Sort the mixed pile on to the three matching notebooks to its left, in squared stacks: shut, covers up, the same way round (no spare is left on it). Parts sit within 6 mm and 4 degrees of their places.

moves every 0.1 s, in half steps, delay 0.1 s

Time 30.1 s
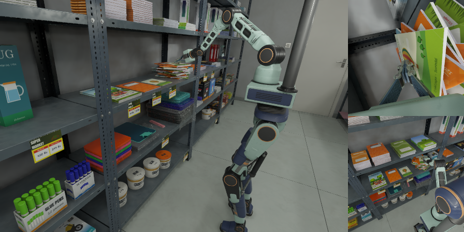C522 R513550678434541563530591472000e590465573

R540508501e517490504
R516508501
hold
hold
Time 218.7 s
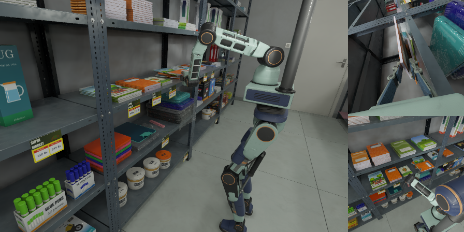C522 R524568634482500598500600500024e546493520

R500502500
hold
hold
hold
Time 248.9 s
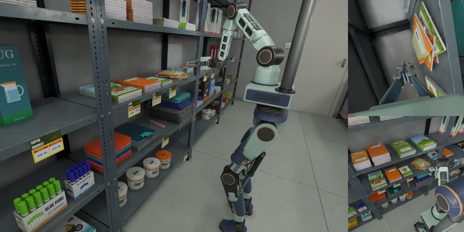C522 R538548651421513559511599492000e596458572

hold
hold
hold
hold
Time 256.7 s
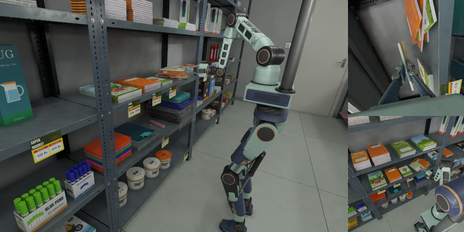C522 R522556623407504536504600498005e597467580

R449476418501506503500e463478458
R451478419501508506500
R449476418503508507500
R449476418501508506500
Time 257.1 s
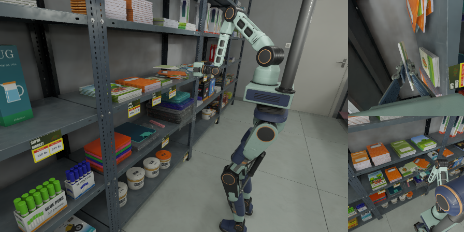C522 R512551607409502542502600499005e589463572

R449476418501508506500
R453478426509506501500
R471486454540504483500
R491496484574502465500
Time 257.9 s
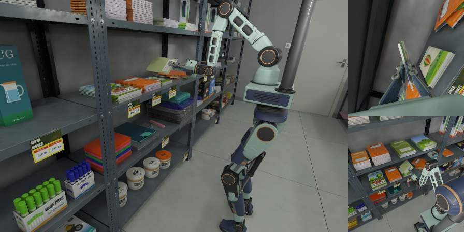C522 R501546590412498547533569565005e573460551

R502500501590502452500
R500500500590504452500
R500500500590504452500
R500502500590502452500
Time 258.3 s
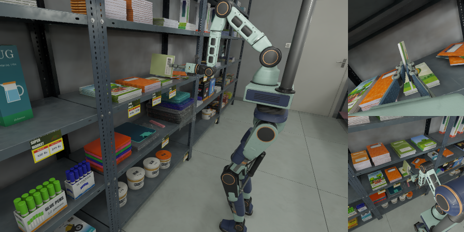C522 R501546590412498547547487587005e567461540

R502502501589502453500e466516439
R500502500592504453500
R498500499592504453500
R500502500589504453500
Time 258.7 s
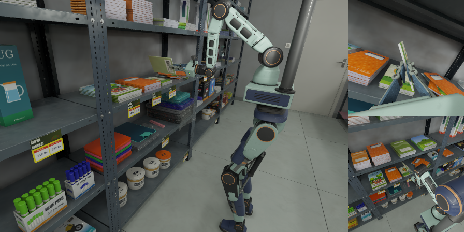C522 R501546590412498547530421553005e561465527

R502500501590502452500
R502500501585502456500
R500500500551502474500
R500500500517502492500
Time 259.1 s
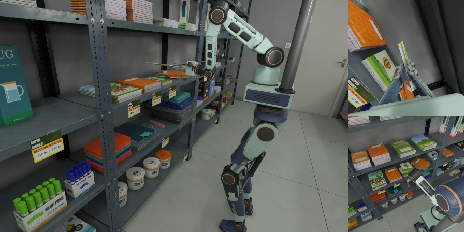C522 R501546590412498547503400502005e556470515

hold
hold
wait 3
R502500501
hold
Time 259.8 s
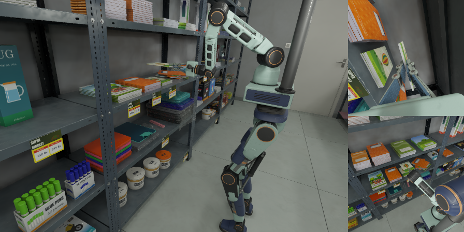C522 R502546590412498547502400500005e556470515

hold
hold
R498542499
R499586497502498501500
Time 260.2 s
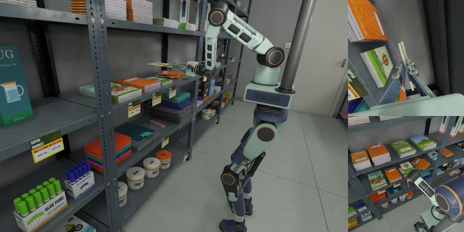C522 R502550590412498547502400500005e554474516

R498606499
R498600499500498500500
R499580497
R501562498499498497519
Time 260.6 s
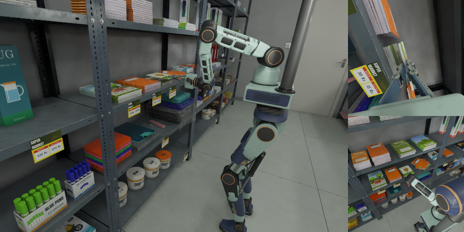C522 R501571590411497546503400499005e546495520

R501532498
hold
hold
hold
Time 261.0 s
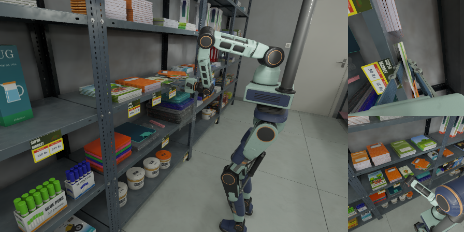C522 R502574589411497545502400499022e545498521

R499504502
R506502499
R539502481498500499500
R570504463491500499500
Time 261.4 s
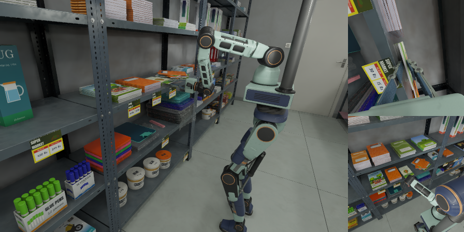C522 R505575588411498545501400499023e545498520

R552500472459500518500
R517498492426500539500
R499498502408500547500
R497496501407498549500
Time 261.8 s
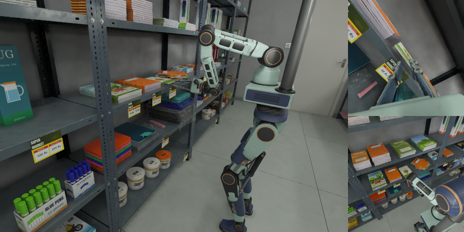C522 R512575584411500546523414545024e548493532

R498496499406498550500
R499498502406498548500
R499498502406498548500
R500498500407498549500
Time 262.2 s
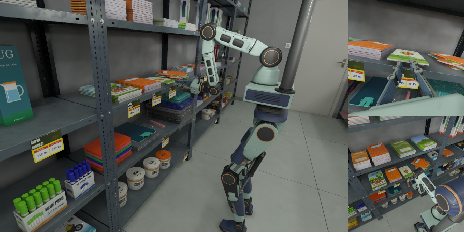C522 R512575584411500546545477586024e555489550

R498498499407498549500
R500498500407498549500
R500498500408498547500
R500500500408496547500
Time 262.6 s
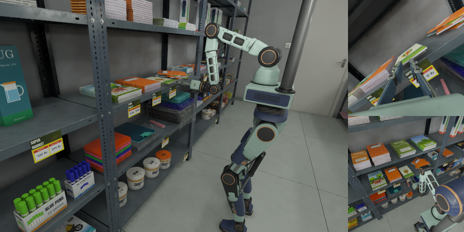C522 R512575584411500546539554575024e565488567

R500500500407496549500
R499498502411498544500
R499492504436500524500
R499490504462500503500
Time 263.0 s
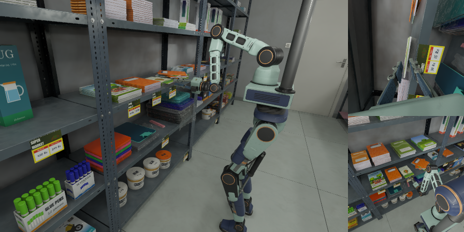C522 R512574585411502546516595526024e577489579

R497488505470500494500
R497488505473502494500
R497486508474504492500
R498486506474504492500
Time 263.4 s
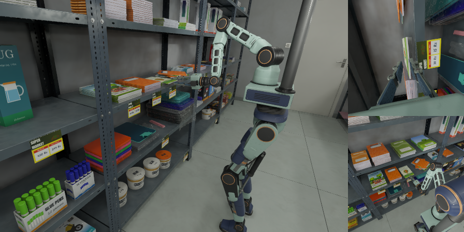C522 R511572586413516546520598505024e584477579

R498486506473506494500
R500488507474506495500
R499492504484504494500
hold
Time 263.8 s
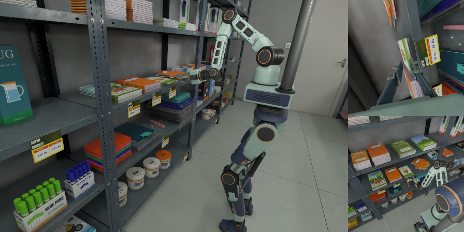C522 R511569587416528546524596487024e590467576

hold
hold
R495500497500498500500
R491502496500496500500
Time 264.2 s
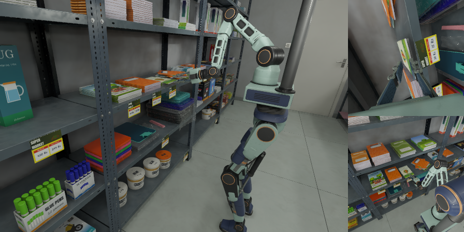C522 R510569587416528546525596487024e590466576

R478502504
R468500515
R463500519
R463500519500502500500
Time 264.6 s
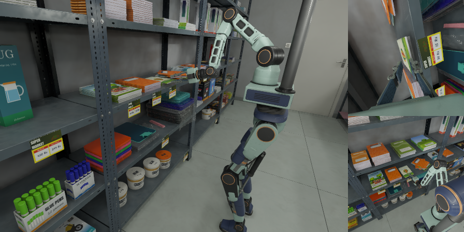C522 R504569589415528545525596487024e589467576

R463498519
R467498517
R479500510
hold
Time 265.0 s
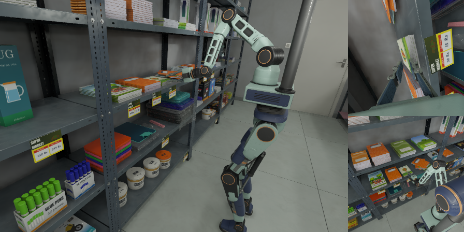C522 R497569593415528546524596487024e587468575

hold
hold
R533488508504502508500
R563478521508504517476
R564482548512504525500
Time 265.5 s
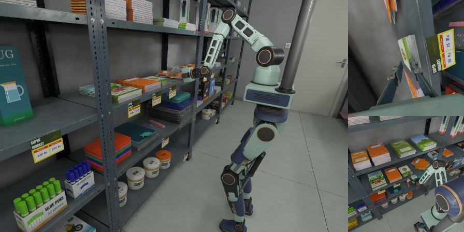C522 R502568594415523547521597489024e590469578

R552494570516506530500
R549498585518506531500
R551494589519506529500
R556486593514506522500e528538533
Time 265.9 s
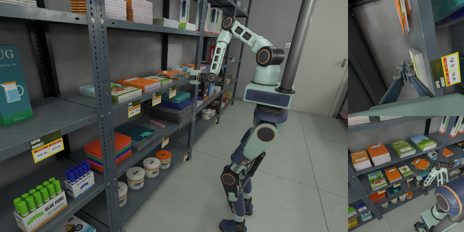C522 R514566609414500551500600500000e595483589

R554480592508508513500
R553470590502508504500
R552466588494506494500
R553460586491506484500
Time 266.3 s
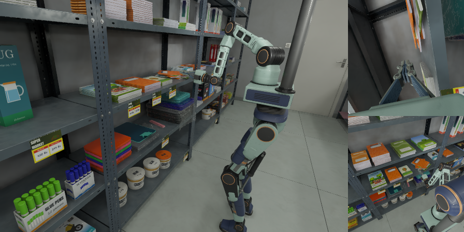C522 R525561629417491555493600505000e605478591

R550456584487506479500
R548454583484506477500
R547456577486508478500
R530472549490506486500
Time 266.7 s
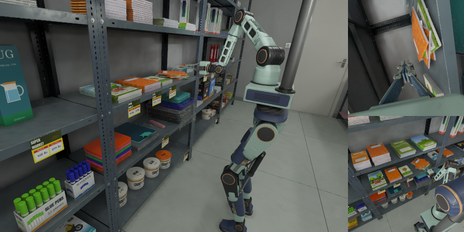C522 R536551648419509558507600495000e615460582

hold
hold
hold
R467516524497490493500
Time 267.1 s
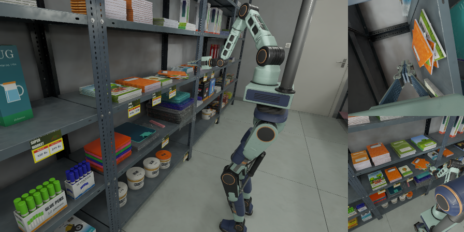C522 R538549652421514559511599491000e616458581

R433532549492478487500
R421538560489474483500e478544529
R424536560489476483500e473550530
R425534558492476483500e471560533
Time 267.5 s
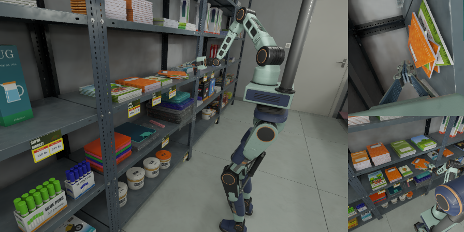C522 R524555662414525545522597488000e611468587

R427536559493476481500
R427536559495478482500
R431536557496480485500
R448542538498486489500
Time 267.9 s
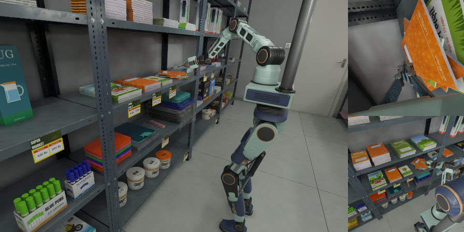C522 R508563674411538527536593489000e602487594

R473546518499494494500
R509530501
R537512491500500500500
R555506486
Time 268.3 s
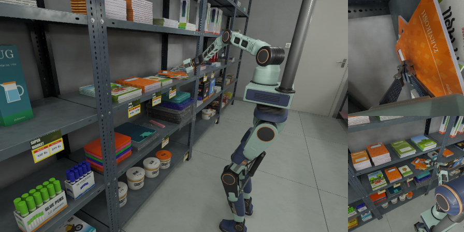C522 R506570677412541522540591490000e600493596

R558506486
R556508484
R555508486
R537508491
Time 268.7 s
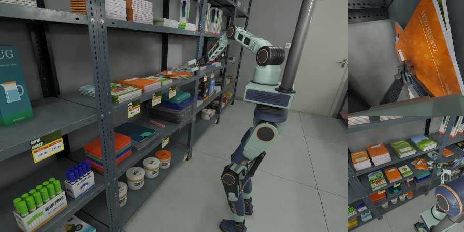C522 R518570674412541522540591490000e607486596

R515506496
hold
hold
R502482497
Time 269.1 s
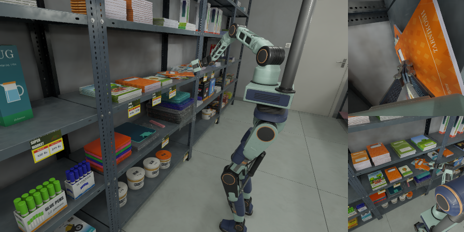C522 R520570674412541522540591490000e608485596

R509460494500498500524
R538464479502496508500
R572490464503494517500
R588500455506492521500
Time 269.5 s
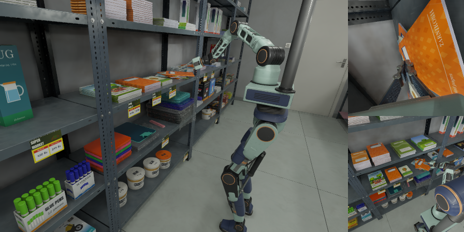C522 R526564671410538521537593491012e614479595

R589500453504490522500
R587500452504488522500e572512514
R589504453503490524500
R585508456503490524500
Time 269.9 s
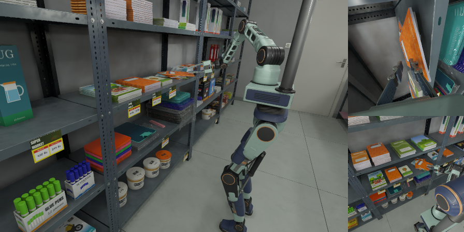C522 R545564661404522517522598497024e629480597

R574520461504490527500
R542544477502494526500
R510560492502496523500
R477542502
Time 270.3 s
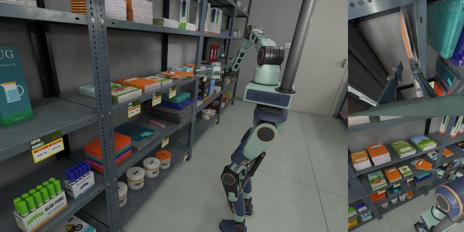C522 R558571655401504513504600499024e638495602

R458514506501500506500
R449498504
R453500505
R472500503
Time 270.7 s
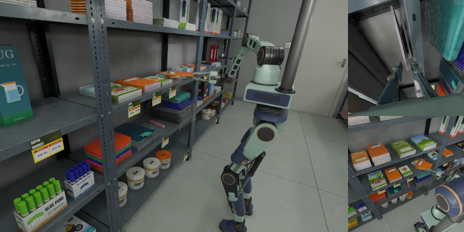C522 R549574656401499512499600500024e633499604

hold
R500500500
R500500500500500500476
R500502500
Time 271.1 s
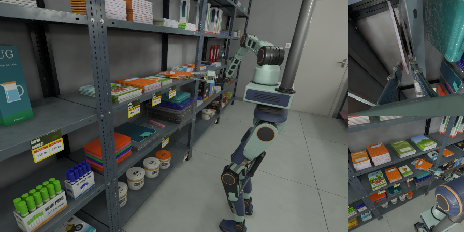C522 R546574656401499512499600500024e632499604

hold
hold
hold
hold
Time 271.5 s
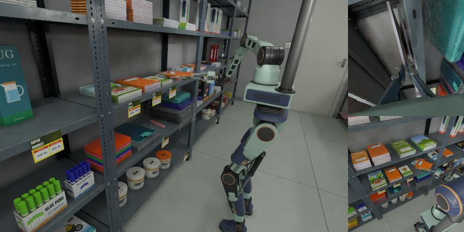C522 R546575656401499512499600500006e632500604

R500500500501500498500
R500498500
R500492500
R500476500501500503500
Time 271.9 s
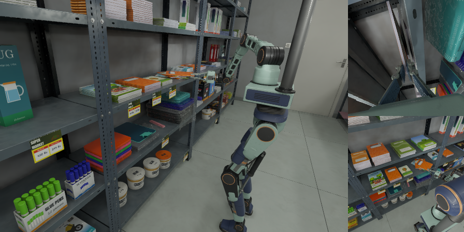C522 R546573656401500512500600500006e632499603

R500460500
R500468500502500504500
R500488500
hold
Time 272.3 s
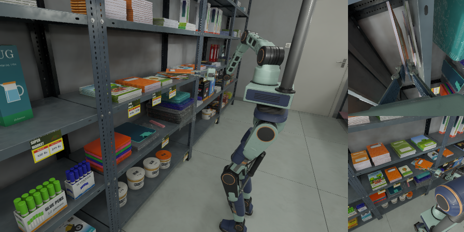C522 R546569656401499512499600500006e632495602

hold
R477488463502504501500
R453478426501508498500
R444474407499510497500
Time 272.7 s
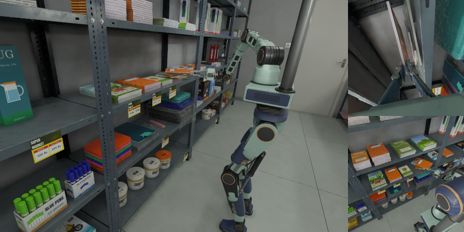C522 R540566646402501518501600500006e631488600

R447476410499508497500
R448478412499506497500
R445476413499506497500
R445476413501506498500
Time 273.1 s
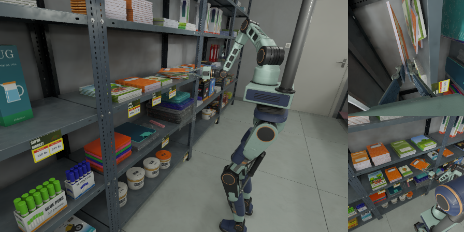C522 R530561629403504526504600498006e626476595

R446478411501504498500
R446480411500504500500
R445482410500506500500
R445488410500508500500
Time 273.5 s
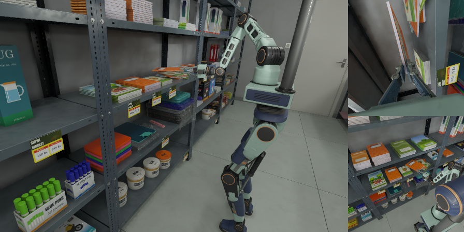C522 R518557610405507532506600498006e617470590

R445490413500508500500
R445494410501508503500
R445496410501508503500
R447500414501508503500
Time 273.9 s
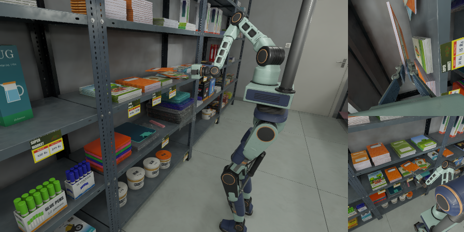C522 R505556588409508541507600497007e602472587

R445504410502508504500
R445506410501508506500
R443508412501508506500
R445512413504508505500
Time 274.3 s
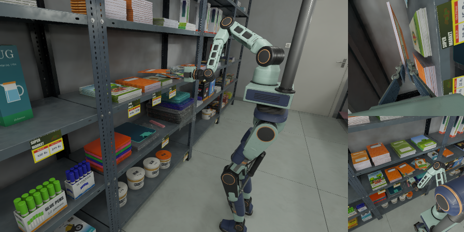C522 R494558571412506547505600497007e584482582

R445514413504510505500
R447514414503510507500
R448514412503508507500
R448516412504508505500
